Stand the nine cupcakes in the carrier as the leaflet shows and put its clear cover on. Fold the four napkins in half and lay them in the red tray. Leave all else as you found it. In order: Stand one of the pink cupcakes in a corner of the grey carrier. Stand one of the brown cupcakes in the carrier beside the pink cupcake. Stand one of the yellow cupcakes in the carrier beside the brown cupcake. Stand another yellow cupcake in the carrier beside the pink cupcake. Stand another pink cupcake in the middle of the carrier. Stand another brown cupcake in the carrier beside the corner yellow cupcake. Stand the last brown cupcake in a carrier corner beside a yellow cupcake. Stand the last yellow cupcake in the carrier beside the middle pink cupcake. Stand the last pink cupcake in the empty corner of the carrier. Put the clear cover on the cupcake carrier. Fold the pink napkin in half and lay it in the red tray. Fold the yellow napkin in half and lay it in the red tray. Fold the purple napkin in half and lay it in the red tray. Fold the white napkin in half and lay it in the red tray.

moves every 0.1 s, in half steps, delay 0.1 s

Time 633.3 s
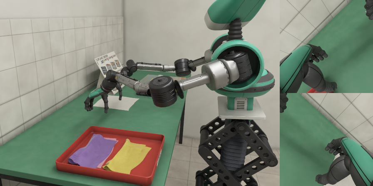C517 R463616607498600499401498516072t515503624i521591625m504590625r488591622l472593608e568574635 L448616561499600503592502460073t514498624i521409625m504409625r487409622l472407608e523565481

B508426498
B508429499
B507431499
B507435499
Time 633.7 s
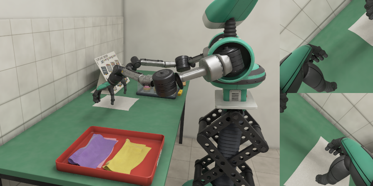C517 R468616638498600499401498517072t515503624i521591625m504590625r488591622l472593608e574574665 L453616591499600503592502460073t514498624i521409625m504409625r487409622l472407608e528565511

B506439499
B506445499
B505450499
B505456499
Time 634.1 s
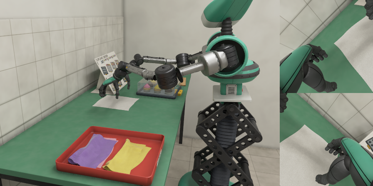C517 R473616666498600499402498517072t515503624i521591625m504590625r488591622l472593608e579574694 L458616619499600502591502460073t514498624i521409625m504409625r487409622l472407608e532565541

B504462500
B503469500
B503476500
B502483499
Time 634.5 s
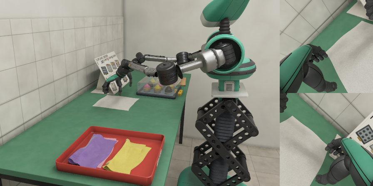C517 R476616680498600499402498517072t515503624i521591625m504590625r488591622l472593608e581574707 L461616634499600502591502460073t514498624i521409625m504409625r487409622l472407608e535565554

B501490499
hold
hold
hold
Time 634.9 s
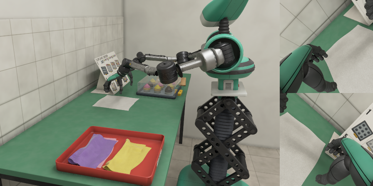C517 R476616684498600499402498518072t515503624i521591625m504590625r488591622l472593608e582574710 L461616638499600502591502459073t514498624i521409625m504409625r487409622l472407608e535565557

hold
hold
hold
R497512499 L497512499
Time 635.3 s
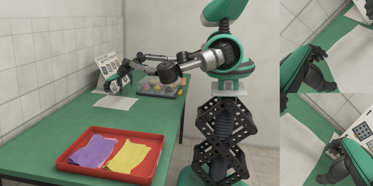C517 R476616684498600499402498517072t515503624i521591625m504590625r488591622l472593608e582574710 L461616637499600503591502459073t514498624i521409625m504409625r487409622l472407608e535565557

R494526497 L495526499
R493542495 L492542498
R489548497 L487548498
R488552495 L487552498
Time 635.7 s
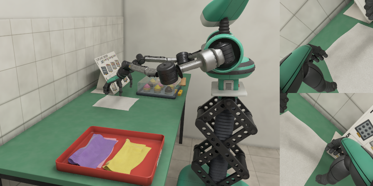C517 R475622683498600499402498517072t515503624i521591625m504590625r488591622l472593608e581576707 L460622637499600503591502459073t514498624i521409625m504409625r487409622l472407608e536568559

R488552495 L488550500
R490550494 L490548499
R491546496 L492546498
R494536497 L495538499
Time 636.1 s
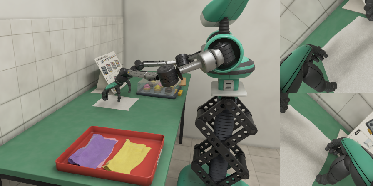C517 R473632682498600499402498517072t515503624i521591625m504590625r488591622l472593608e580579702 L458632637499600502591502459073t514498624i521409625m504409625r487409622l472407608e537572563

R497528499 L497528499
R500518500 L498518501500500500500
R501514502 L500512500
R500510500 L500512500
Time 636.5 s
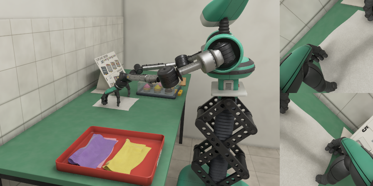C517 R472638682498600499402498518072t515503624i521591625m504590625r488591622l472593608e579580700 L457638636499600502591502459073t514498624i521409625m504409625r487409622l472407608e538573565

R502510499 L500510500
R502506499 L500506500
hold
R500504500 Lt501499501
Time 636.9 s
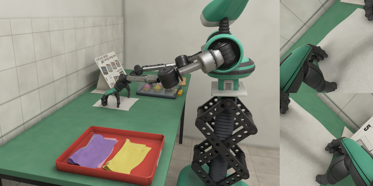C517 R472639682498600499402498517072t515503624i521591625m504590625r488591622l472593608e579580700 L457639636499600502591502459073t514498624i521409625m504409625r487409622l472407608e538574565

hold
Rt501499500
L500502500
L500504500
Rt501505500i500494500m500495500r500495500l500495501 Lt501497500i500505500m500505500r500505500l500505501
hold
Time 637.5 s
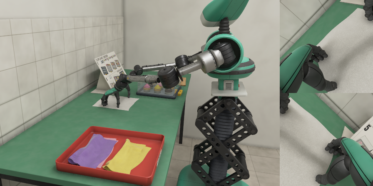C517 R472639682498600499402498517072t515503624i521591625m504590625r488591622l472592608e579580700 L457639636499600502591502459073t514497625i521409625m504409625r487409622l472408608e538574565

Rt500506500m500495500r500495500l500495501 Li500505500m500505500r500505500l500505501
Rt500506500i500495500m500495500r500495500l500494500 Lt501496500i500505500m500505500r500505500l500506500
R498504501i500495500m500495500r500495500 L498504501i500505500m500505500r500505500
Rt501506500i500495500m500495500r500495500l500496500 Lt501496500i500505500m500505500r500505500l500504500
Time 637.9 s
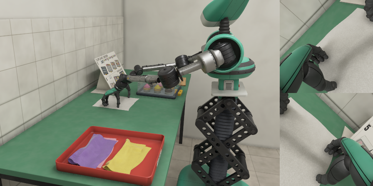C517 R472639682498600499402498517063t514504624i521582625m504583625r488584622l472583609e579580700 L457639636499600502591502459064t514496624i521417625m504417625r488417622l472417609e538574565

Rt501502500i500495500m500495500r500495500l500495500 Lt501495500i500505500m500505500r500505500l500505500
Ri500495500m500495500r500495500l500495500 Li500505500m500505500r500505500l500505500
Ri500495500m500495500r500495500 Lt501494500i500505500m500505500r500505500l500505500
Ri500495500m500495500r500495500l500495500 Lt501494500i500505500m500505500r500505500l500505500
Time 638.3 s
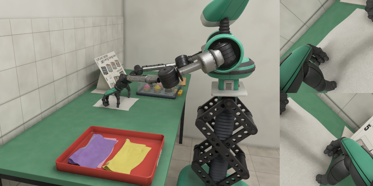C517 R472639682498600499402498517058t515504624i521576625m504577625r488578622l472578609e579580700 L457639637499600502591502459058t514495624i521423625m504421625r488422622l472422609e538574566

Ri500495500m500495500r500495500l500495500 Lt501494500i500505500m500505500r500505500l500505500
Ri500495500m500495500r500495500l500495500 Lt500493500i500505500m500505500r500505500l500505500
Ri500495500m500495500r500495500l500495500 Li500505500m500505500r500505500l500505500
Ri500495500m500495500r500495500l500495500 Lt500493500i500505500m500505500r500505500l500505500
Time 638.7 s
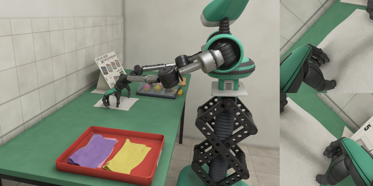C517 R472639682498600499402498517052t515504624i521570625m504571625r488572622l472572609e579580700 L457639637499600502591502459049t514491624i521429625m504425626r488429622l472428609e538574566

Ri500495500m500495500r500495500l500495500 Lt501493500i500505500m500506500r500505500l500505500
Ri500495500m500495500r500495500l501495500 Lt501493500i500505500m500506500r500505500l500505500
Ri500495500m500495500r500495500l501495500 Lt501493500i500505500m500506499r500505500l500505500
R500504500i500495500m500495500r500495500l500495500 Lt500493500i500505500m500506499r500505500l500505500
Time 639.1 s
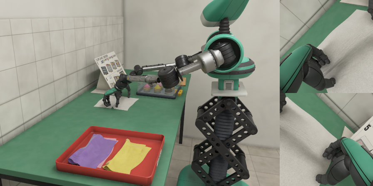C517 R472639682498600499402498517046t515504624i521564625m504566625r488565622l473566609e579580700 L457639637498600503591502459039t515486624i521435625m504429626r488435622l472435609e538574565

Ri500495500m500495500r500495500l500495500 Lt500493500i500505500m500506499r500505500l500505500
Ri500495500m500495500r500495500l500495500 Lt500493500i500505500m500505500r500505500l500505500
Ri500495500m500494500r500495500l500495500 Lt500492500i500505500m500504500r500505500l501506500
Ri500495500m500494500r500495500l500495500 Lt500497500i500505500m500504500r500505500l501506500
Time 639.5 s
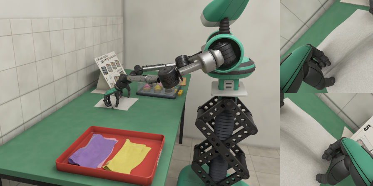C517 R472639682497600499402497517040t515505624i521558625m504563626r488559622l472559609e579580700 L457639637499600502591502459031t515485625i521441626m504436625r488441622l472441609e538574565

Ri500495500m500499499r500495500l500495500 Li500505500m500505500r500505500l500506500
Ri500494500r500494500l500495500 Li500506500r500505500l500505500
Ri500494499r500494500l500495500 Li500506500m500504501r500505500l500505500
Ri500494499r500494500l500494500 Li500506499m500505500r500505500l500505500
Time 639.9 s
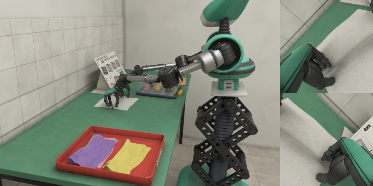C517 R472639682497600499402498517036t515507624i521553626m504561625r488554622l472554609e579580700 L457639637499600502591502459026t515485625i521446626m504441625r488446622l472447609e538574566

Rt500508500i500497499r500498500l500497500 Li500506499m500505500r500505500
Rt501523499i499494498m500496499l501501500 Lm500506500r500505500
Rt502538493i499487493m500492497 Lm500506500
Rt504548486i498481490m501488495r500499500l500501500 Li500501500m500506500
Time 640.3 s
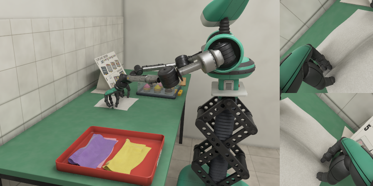C517 R472639682498600499402498517024t515514624i520546624m504560625r488550622l472551609e579580700 L457639637499600502591502459019t515484625i521452625m504446626r487452622l472451609e538574566

Rt503537486i499483491m501488496r500496500l500497500 Lm500504499
Rt503530488 Lt501478496i499506497m501505497
Rt504530487m500494499 Lt503463490i498514493m501509495
Rt504530488m500495500 Lt505455482i497519490m501511494
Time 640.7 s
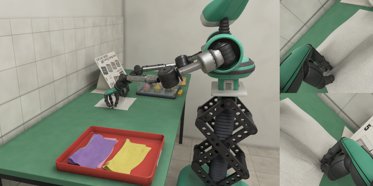C517 R472639682498600499402498517000t515533622i520544623m505547621r488547622l472549609e579580700 L457639637499600502591502459001t515470623i520457623m504452624r488453622l472451609e538574565

Rt505530486m500494499 Lt504463484i498516491m501509496
Rt505530486m500493499 Lm501507497
Rt505530486m500493498 Lt505466484m500508497
L499502498
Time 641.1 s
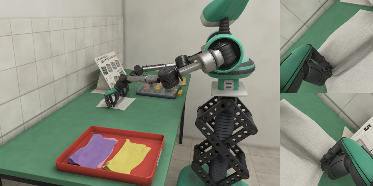C517 R472639682497600499402498517000t514534622i521545624m504545622r488547622l472549609e579580700 L457640637499600502591502459000t515465623i521455624m505455623r488453622l472451609e538574565

Rt505531486 Lt505466483
Rm502494497
R498506501 L498504501t505466483
hold
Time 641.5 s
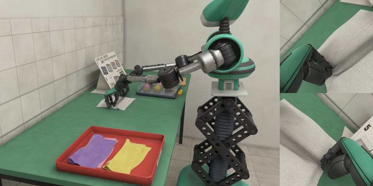C517 R472639682497600499402498517000t514535622i521546624m504545623r488547622l472549609e579580700 L457640637499600502591502459000t515465623i521454624m505455624r488453622l472451609e538574565

Rt505531485m500492496
Rm500492496
hold
hold
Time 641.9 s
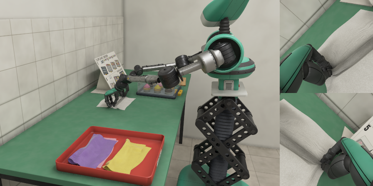C517 R472639682497600499402498517000t514535622i521546624m505545623r488547622l472549609e579580700 L457640637499600502591502459000t515465623i521454624m505455624r488453622l472451609e538574566

hold
hold
R501500502 L499498498
R501492502 L499490498
R499486503 L497482499m500509495
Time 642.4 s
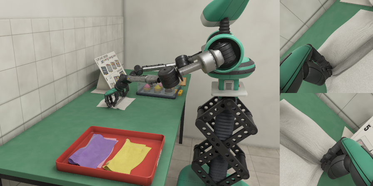C517 R472639682497600499402498517000t514535622i521546624m504545623r488547622l472549609e579580700 L457640637499600502591502459000t515465623i521454624m505455624r488453622l472451609e538574565

R499480503t505531485 L498478501
R501478502 L500478500
R502480499 L502478499t505466483
R500480500m501492496 L502478499e493486492
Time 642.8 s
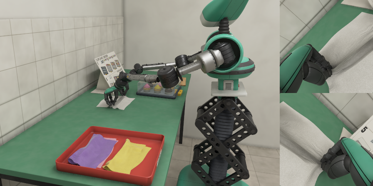C517 R472636682498600499402498517000t514536622i521546624m504545623r488547622l472549609e579580701 L457636637499600502591502459000t515465623i521454624m504456624r488453622l472451609e537573564

R500476500i497480489 L502476499
R503466501 L503466498
R507456500e502486520 L505454497
R511444498e502482524 L509444495
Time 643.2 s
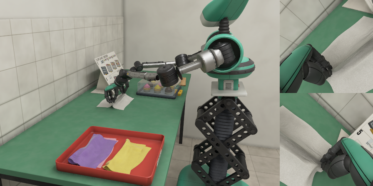C517 R472630682498600499402498518000t515536622i521546624m505545624r488547622l472549609e580578703 L457630636499600503591502459000t515464623i521454624m504456624r488453622l472451609e536569561

R511438498 L511440496
R512438497t505531485 L511438496
R512438497 L511438496
R513438499 L511440496
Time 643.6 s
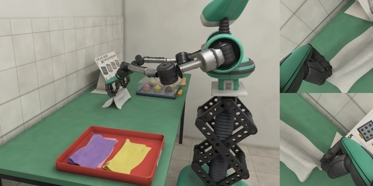C517 R474619681497600499402498518000t515536622i521546624m505545624r488547622l473549609e580575707 L459619636499600503591502459000t515464623i521454624m504456624r488453622l472451609e535566558

R513438499 L513438495
R517438497 L517438493
R524440493 L522440490
R536448490 L534446487498500501500e500478468
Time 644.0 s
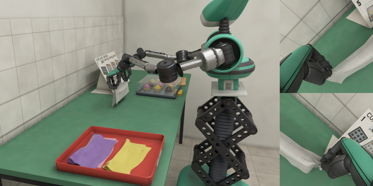C517 R477607681497600499402498517000t515536622i521546624m505545624r488547622l473549609e581572710 L462607635499600503591502459000t515464623i521454624m504456624r488453622l472451609e535563554

R549456488 L547454482e504480459
R562468483 L561468478
R569478479e531504533 L569478476
R573488478e533506532 L573488474
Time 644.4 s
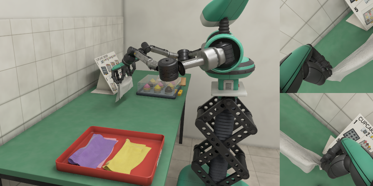C517 R486598678497600499402497518000t515536622i521546624m505545624r488547622l473549609e584571715 L470598632498600502591503460000t515464623i521454624m504456624r488453622l472451609e535559546

R573490478e533506529 L573490474
R575490477 L573490474
R575490477 L574490475
R575492477 L574490475
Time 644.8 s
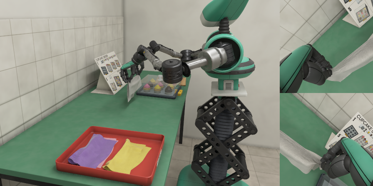C517 R502595673497600499402497518000t515536622i521546624m505545624r488547622l473549609e592573722 L486595627498600502591503459000t515464623i521454624m504456624r488453622l472451609e540559534

R573490478 L574490475
R572490476 L573492474
R569490479 L568492477e517490465
R556494481 L553494480
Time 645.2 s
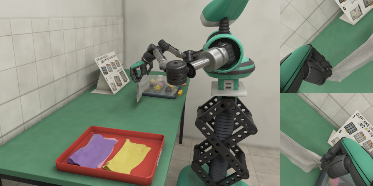C517 R516593668497600499402497518000t515536622i521546624m505545624r488547622l473549609e597575725 L501593622498600502591502460000t515464623i521454624m504456624r488453622l472451609e544559527

R541496487e511496510 L540496486
R522498494 L523498491
hold
hold
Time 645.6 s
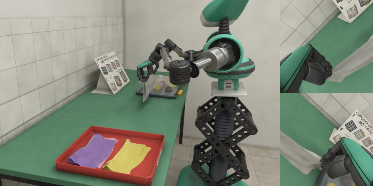C517 R523592666497600499402497518000t515536622i521546624m505545624r488547622l473549609e599574726 L508592620499600502591502460000t515464623i521454624m504456624r488453622l472451609e545558524

hold
hold
hold
hold
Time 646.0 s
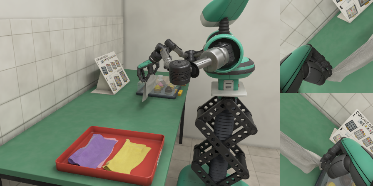C517 R524592666498600499402498518000t515536622i521546624m505545624r488547622l473549609e599574726 L508592620499600502591502459000t515464623i521454624m504456624r488453622l472451609e545558524

hold
hold
hold
B500503500
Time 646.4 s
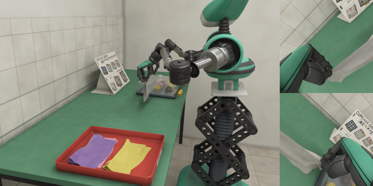C517 R524592666498600499402498518000t515536622i521546624m505545624r488547622l473549609e599574726 L508592620499600502591502459000t515464623i521454624m504456624r488453622l472451609e545558524

B499507500
B498512501
B497516501
B497521501
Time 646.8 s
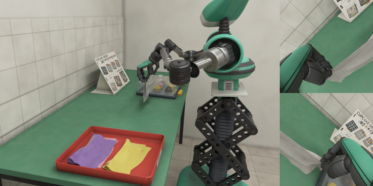C517 R523592664498600499402498517000t515536622i521546624m505545624r488547622l473549609e598574724 L508592618499600502591502460000t515464623i521453624m504456624r488453622l472451609e545558522

B497526501
B496531501
B495535501
B495539501
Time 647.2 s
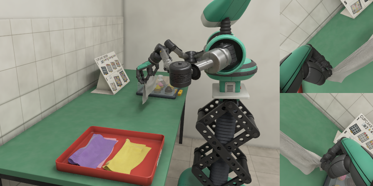C517 R522592654498600499401498517000t515536622i521546624m505545624r488547622l473549609e597574714 L506592608499600502592502460000t515464623i521453624m504456624r488453622l472451609e543558512

B494543502
B494547502
B493550502
B493553502
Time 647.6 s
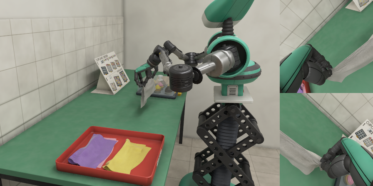C517 R519592634498600499401498517000t515536622i521546624m505545624r488547622l473549609e593574692 L504592587499600502592502460000t515464623i521453624m504456624r488453622l472451609e541558489

B492556503
B492558503
B491560502
B491562502
